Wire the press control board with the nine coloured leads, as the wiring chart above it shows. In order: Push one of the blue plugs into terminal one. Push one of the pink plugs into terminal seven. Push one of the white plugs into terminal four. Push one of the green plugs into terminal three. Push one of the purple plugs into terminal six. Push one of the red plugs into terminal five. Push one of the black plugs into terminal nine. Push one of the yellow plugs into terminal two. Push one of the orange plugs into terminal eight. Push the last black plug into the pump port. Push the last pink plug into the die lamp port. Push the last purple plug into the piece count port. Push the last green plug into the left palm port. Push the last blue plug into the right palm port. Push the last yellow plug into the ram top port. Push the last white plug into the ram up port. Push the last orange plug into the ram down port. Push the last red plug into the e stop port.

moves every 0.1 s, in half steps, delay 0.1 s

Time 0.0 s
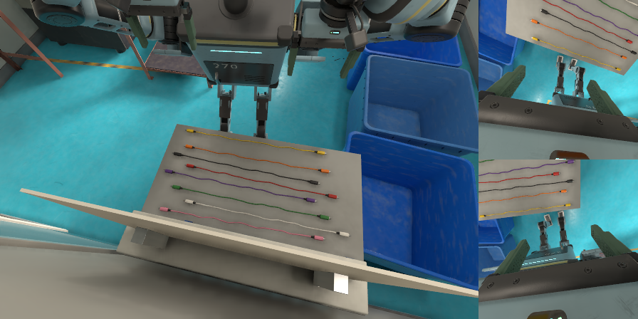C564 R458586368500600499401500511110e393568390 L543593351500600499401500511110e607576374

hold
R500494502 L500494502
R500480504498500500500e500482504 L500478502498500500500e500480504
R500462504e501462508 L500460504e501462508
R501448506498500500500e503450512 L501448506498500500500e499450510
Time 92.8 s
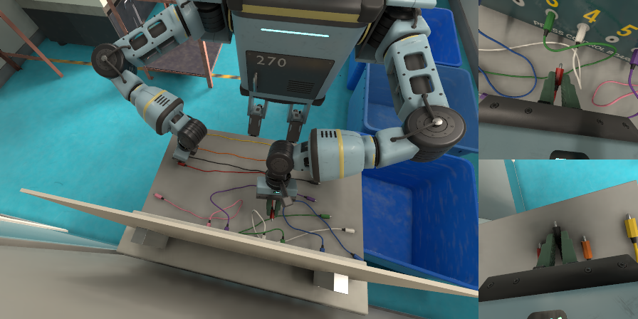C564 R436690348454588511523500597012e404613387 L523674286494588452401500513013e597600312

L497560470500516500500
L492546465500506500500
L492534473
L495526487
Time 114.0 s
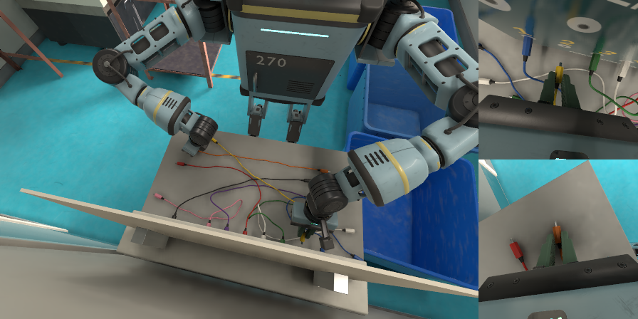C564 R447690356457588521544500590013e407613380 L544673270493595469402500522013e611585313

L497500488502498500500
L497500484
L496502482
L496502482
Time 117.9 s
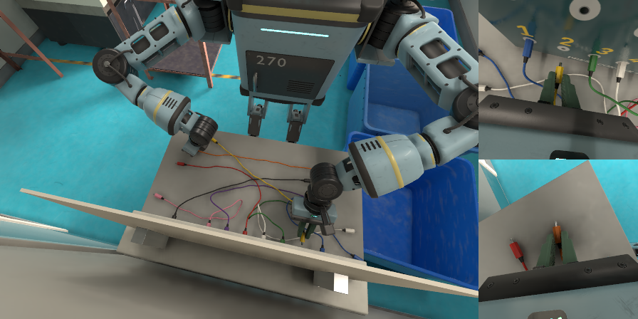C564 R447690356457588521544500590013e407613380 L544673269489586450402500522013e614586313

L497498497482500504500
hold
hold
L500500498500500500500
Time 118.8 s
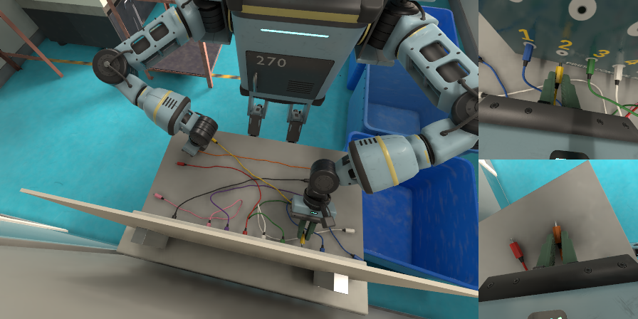C564 R447690356457588521544500590013e407613380 L543673268486579441403500522013e615589313

L496500482
L496500482
L496500482
L494500483
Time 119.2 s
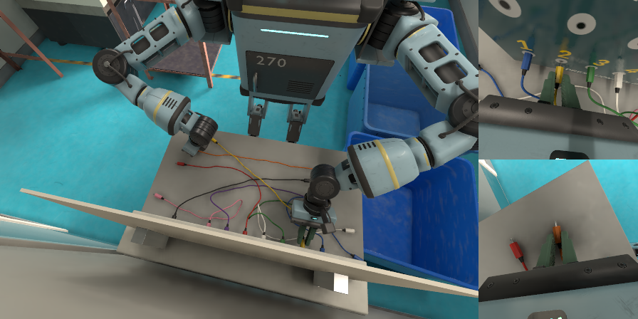C564 R447690356457588521544500590013e407613380 L543673264486579440403500522013e614589313

L494500481
L493498479
L493498477
L495498477
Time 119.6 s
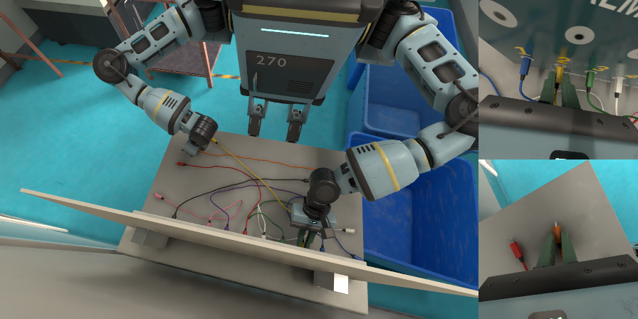C564 R447690356457588521544500590013e407613380 L542673262487580441402500522013e613589313

L496496482
L499496494
L500496502
L499496504
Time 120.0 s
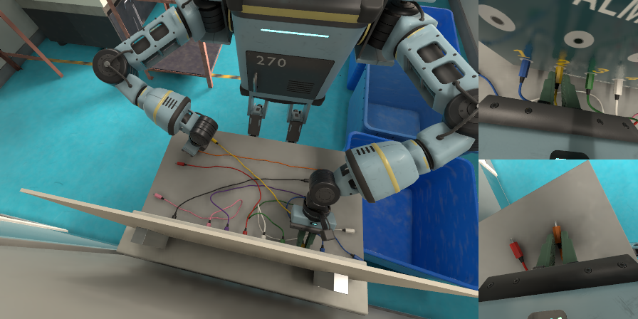C564 R447690356457588521544500590013e407613380 L542673261487580441403500522013e613590313

hold
hold
L496498491
L494500481498500500517
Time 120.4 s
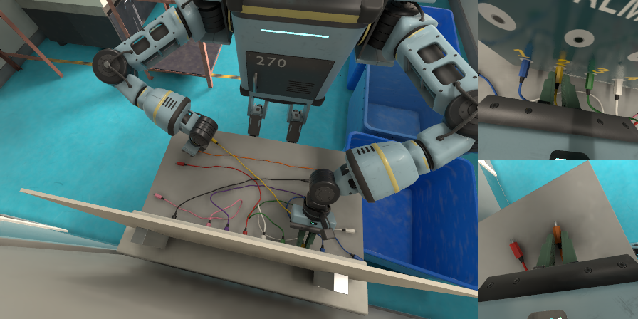C564 R447690356457588521544500590012e407613380 L542673261486579441402500522013e613590313

L497500486
R498502498 L500498500
R500484498500492498500 L508494537
R499462494498484498500 L514478556500496500500
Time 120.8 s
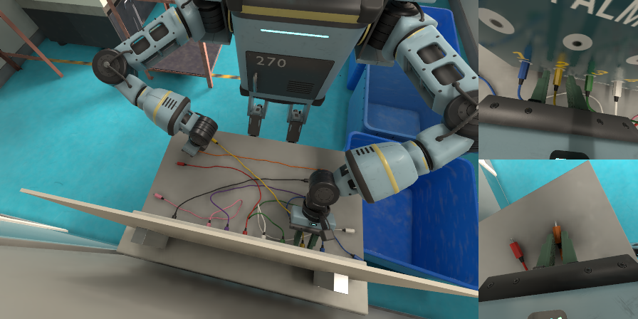C564 R447689356458588521543500590013e407613380 L542673261486579440402500522030e613590313

R501450487500474500500 L514476556502484502500
R503456477502466502500 L514486546504472501500
R506466464500464500500e506474482 L512494536504466501500
R509472455500464500500 L512496534504464501500
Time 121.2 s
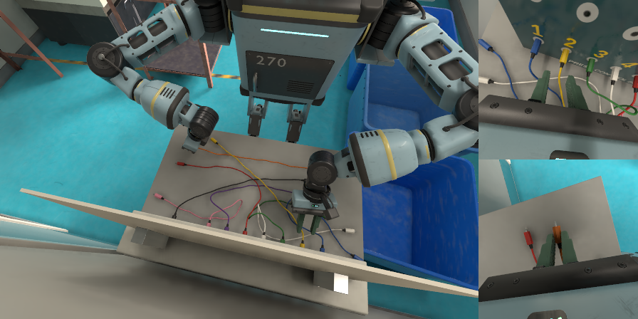C564 R447680352454588511523500597013e406608380 L545669273494580440400499508030e616588313

R510478453500464500500 L512498536505464503500
R512484450500464500500 L512500536505464503500
R511488446500462500500 L512502536504464501500
R511492446500462500500 L512502534504464501500e479502498
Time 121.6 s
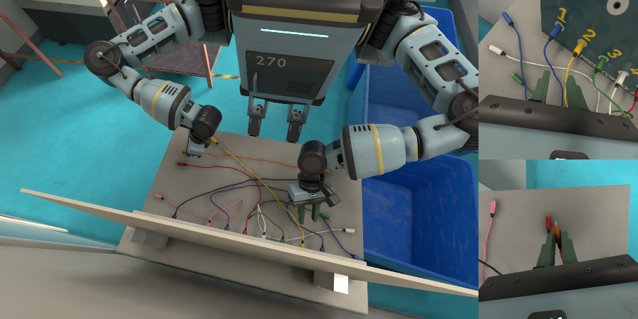C564 R450675342453588498496500600013e408604376 L548668280508582443402496480030e613588313

R511494446500464498500 L512504534505464503500e481504498
R513492448500464498500 L512504536505464503500
R513494448500464500500 L512508538504464501500
R513490446498462500500 L510504537502466502500
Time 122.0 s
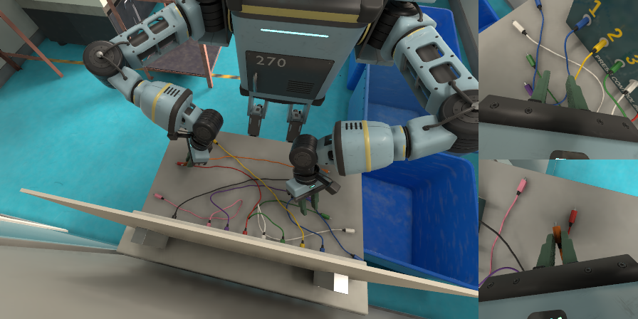C564 R452674330455588485468499595013e411601372 L550669288521584450411495454030e609590312

R513492448500462500500 L510506537504466501500
R514492450500464498500 L510506537505464503500
R513490448500464498500 L510506537505464503500
R515490448500462500500e506482490 L510506537505464503500
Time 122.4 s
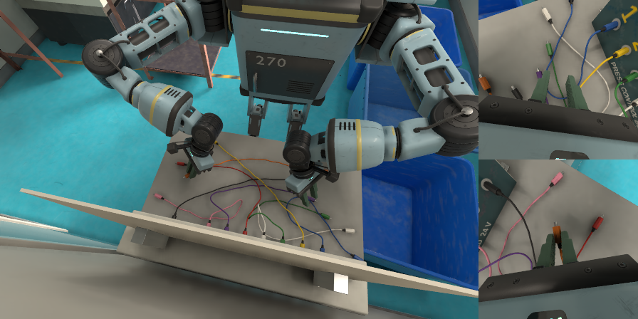C564 R455672319461588473443500582013e412599370 L552670296532586460427495432030e606593312

R515492448500462500500 L510508537504464501500
R513494448500464498500 L510510537504464501500
R513494448498464498500 L508510537505466503500
R513496448498464500500 L508512537505466503500
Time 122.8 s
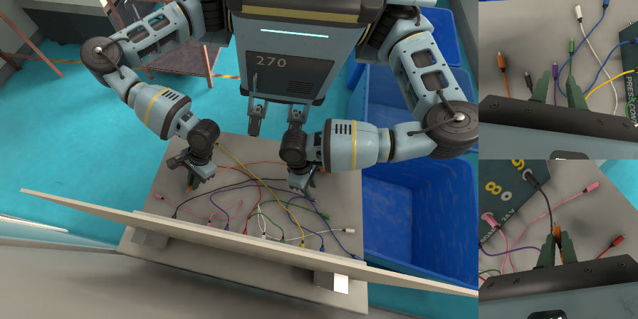C564 R459670307470588464422500563013e413596368 L554672305539588472448496415030e605597312

R511500448500464500500 L508514537504464501500
R507506447500462500500 L508516535504464501500
R503512450500462498500 L505518534503464503500
R502516452500464498500 L505520534503466503500
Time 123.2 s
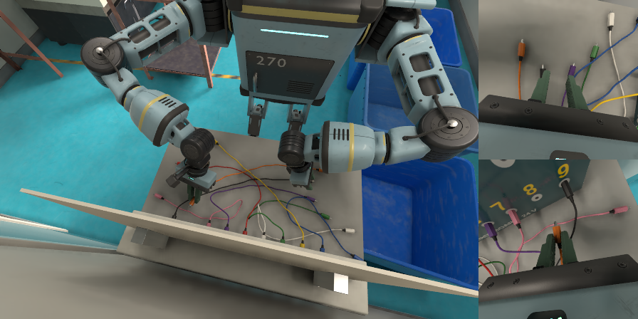C564 R461671296481588457408500539013e415596367 L556675312543589486472499404030e605601312

R498520455500472500500 L507524531502474502500
R496522464500482500500 L506526527502484502500
R497516478 L504516518502492502500
R498504492498498500500
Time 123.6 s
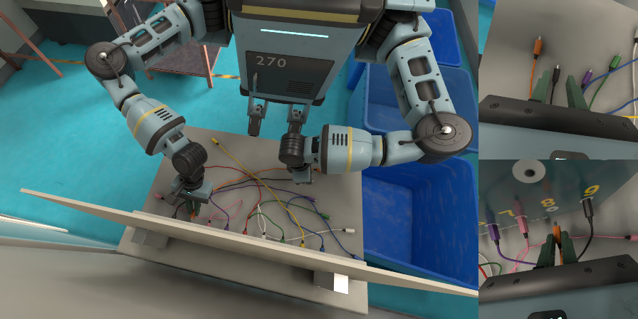C564 R460675287490588454402500522013e416598365 L557680319543590495489500401030e606606313

L500500500
hold
hold
hold
hold
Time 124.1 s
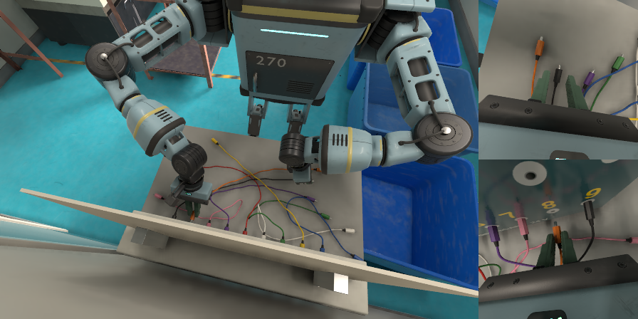C564 R460675287490588454402500521013e416598365 L557681319543590496489500401030e606607313

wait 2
R496500493500498500500 L502508498
R495500485500496500500 L502518498
R496500482 L502532498
R497500484e508494492 L500538498
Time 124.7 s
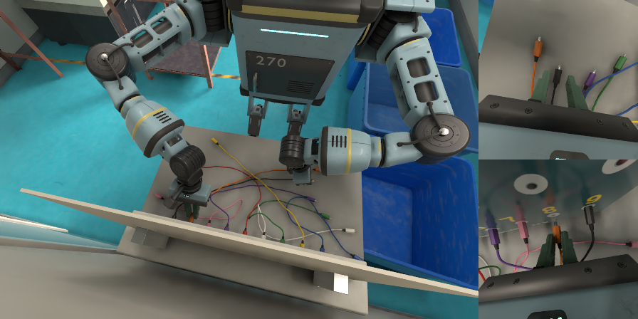C564 R460675285491588453402500520013e416598365 L558683319543590496489500401030e606608313

R497500484 L500532500
R496498482 L500522500500500500470
R496500482
R496500480
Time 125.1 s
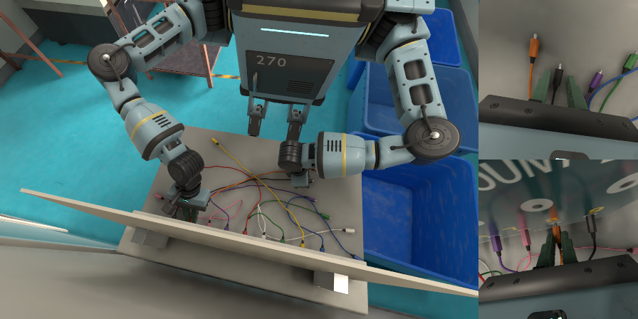C564 R459675282491588454402500520013e418597363 L558689318543590495490500401022e605611314

R493500477
R492500475
hold
hold
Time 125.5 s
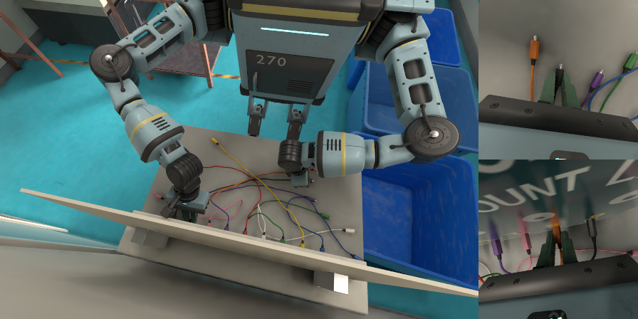C564 R459675280491589455402500520013e420598362 L558689319543590495489500401013e605611314

R498500490
R500500502
R501500504 L502504498500500500500
hold
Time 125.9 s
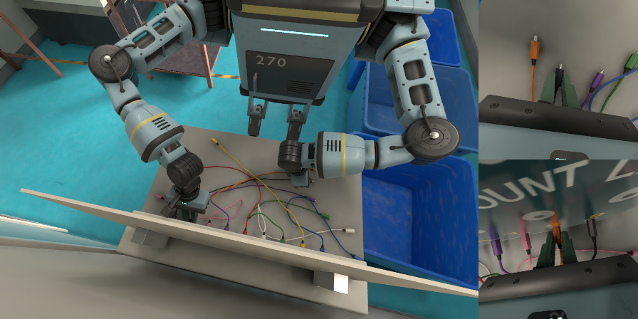C564 R459675280491588454402500520013e419598362 L558689319544590496489501401013e605611314

hold
R499500496
R498500492500500500517
R499500494
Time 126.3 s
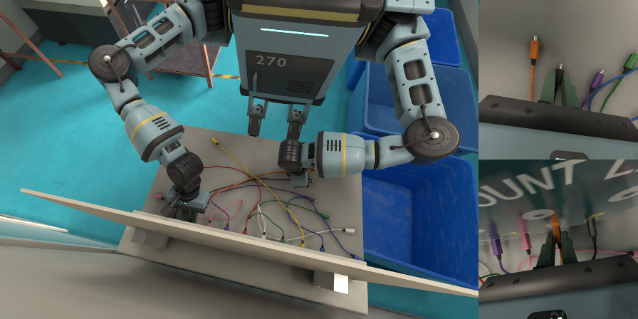C564 R459675280491588454402500520013e419598362 L558689319543590495489500401013e605611314

R501500504500500500516
R504490530
R505478550500504500500 L500500498
R499478551502518498500 L499478496498506502500
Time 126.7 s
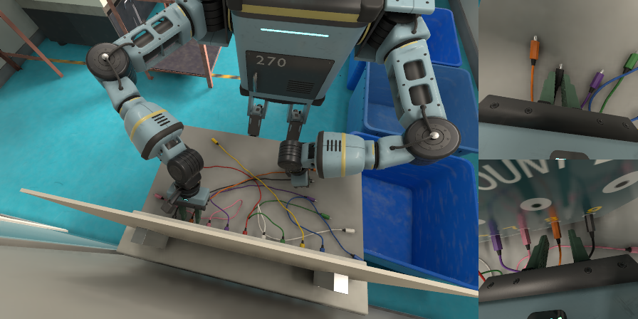C564 R459673284490588453402500520035e418597364 L558689319543590496489500401013e605611314

R491486541503530497500 L492454493497516503500
R482492531503536497500 L477440489497526505500
R479496525503536495500 L462440484495532507500
R474500522503536495500 L446448479493536508500
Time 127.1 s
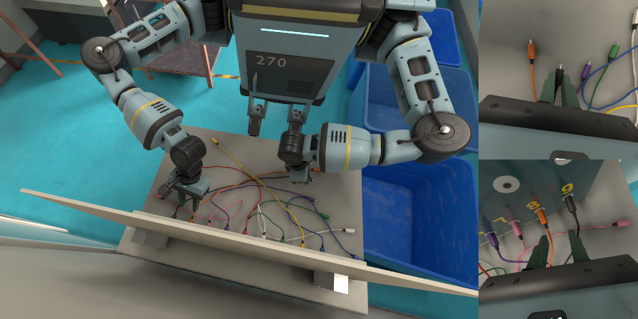C564 R457670292483589458409502541035e414596367 L554679317539591488475498403013e605606313

R472502521503538497500 L436460477493538508500
R469504517503536497500e498496500 L431468476495536507500
R468504513503536497500 L429470475496536509500e461472498
R470504513503536495500 L427472475494538510500
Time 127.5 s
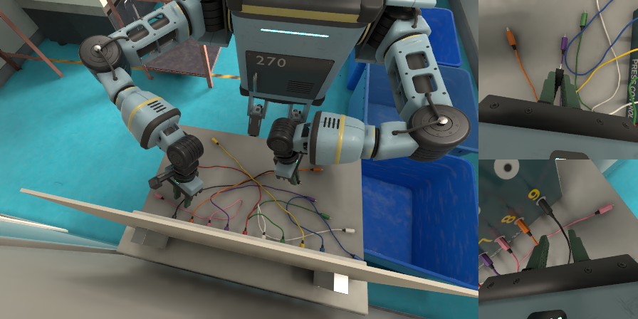C564 R450671296475590466424503565035e413596368 L540671312529592474450492414013e598599312

R470502511501536496500 L425472476494538510500
R468506513502538498500 L425474475494536510500
R470506511503536497500 L427474477493536508500
R470506511503536497500 L425472477493538508500
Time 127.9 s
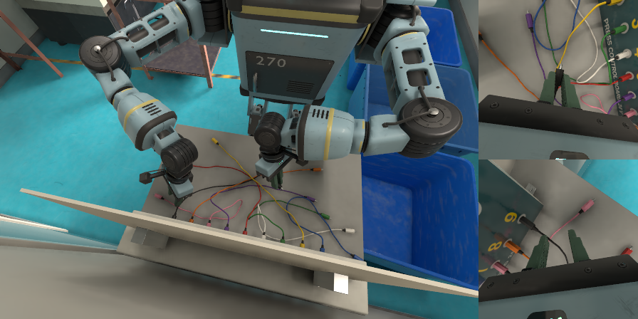C564 R443672299469592475445504583035e413596369 L524664307514592464429484432013e591595312

R470506511503536495500 L425472477496538509500
R470508513503536495500 L427472477496536509500
R470508511502536498500 L425472477494536510500
R472510510502538498500 L424470480494536510500
